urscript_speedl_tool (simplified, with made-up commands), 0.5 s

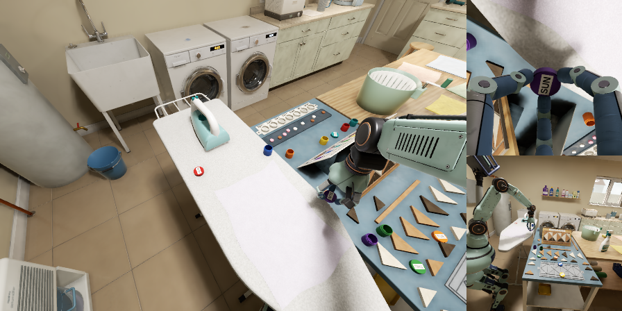R 305 508 258, 1 100 -1, -58 1 82, 33, tips 0 -23 146, 22 13 146, -21 12 146. Base. Camera 665, 0 77 64, 100 0 0

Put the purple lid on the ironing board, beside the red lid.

speedl(in_tool([0.142, 0.249, -0.003, 0.00, 0.00, -0.15]), a=5)
rq_move(223)
set_thumb([0.000, 0.000, 0.000])
set_index([0.001, -0.002, 0.000])
set_middle([0.000, 0.000, 0.000])
set_base([0.000, 0.000, 0.000])
